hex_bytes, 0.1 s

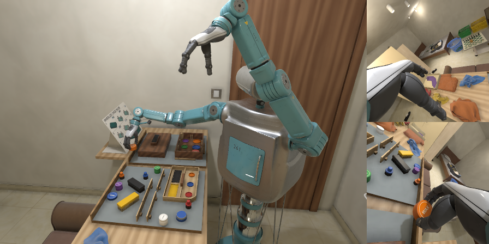R -342 707 1283, 0 100 0, -54 0 -84, 46, tips 16 15 125, 24 76 125, 7 77 125. L 41 122 705, -15 98 -12, 76 19 62, 96, tips 15 12 123, 21 -106 124, 4 -106 125. Base. Camera 847, 0 39 92, 100 1 0

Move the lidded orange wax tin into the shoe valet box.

7E07767FF800800800AAC800800800800800800800800800800800800800800800000800800800800800800800800800800800800
